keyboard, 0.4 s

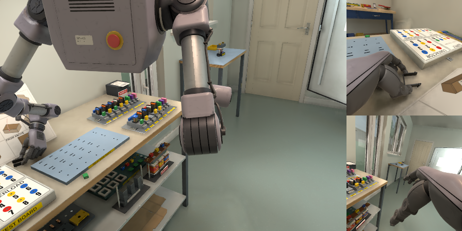R 128 444 1024, -26 81 53, 38 -42 83, 96, tips 15 -12 123, 26 105 124, 5 106 125, -16 106 122, -40 102 103. L -666 643 921, -50 76 -41, -71 -9 70, 19, tips 15 -22 124, 22 -67 125, 5 -44 67, -11 -40 59, -27 -38 54. Base. Camera 655, -1 44 90, 100 3 0

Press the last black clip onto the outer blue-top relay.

L> d4 r23 w2 i1 l1 x15 thumb 0 4 1 index 0 -4 2 middle 0 -1 -3 ring 0 -1 -2 little 0 -1 -2
